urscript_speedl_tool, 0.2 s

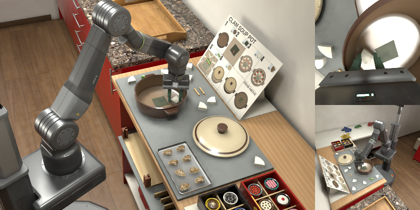R 103 1138 1305, 0 100 0, -100 0 2, 35. Base. Camera 1179, 2 67 74, 100 -2 0

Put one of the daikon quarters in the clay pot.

speedl(in_tool([0.000, 0.000, 0.000, 0.00, 0.00, 0.00]), a=5)
rq_move(139)
set_base([0.000, 0.000, 0.00])
